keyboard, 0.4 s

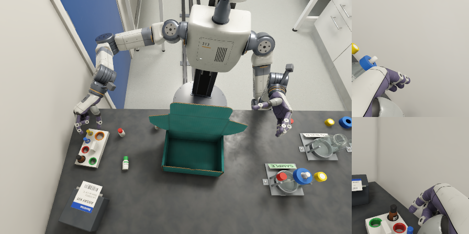R -336 719 321, 6 76 -65, -78 -37 -51, 35, tips 15 12 125, 15 81 125, 6 44 74, -10 40 65, -22 40 57. L 333 603 312, -82 -8 -57, -58 7 81, 96, tips 15 12 123, 21 -106 124, 4 -106 125, -13 -107 122, -28 -104 102. Base. Camera 1638, 1 89 46, 100 -1 0

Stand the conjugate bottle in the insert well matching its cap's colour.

R> d17 f5 s8 k2 q14 j14
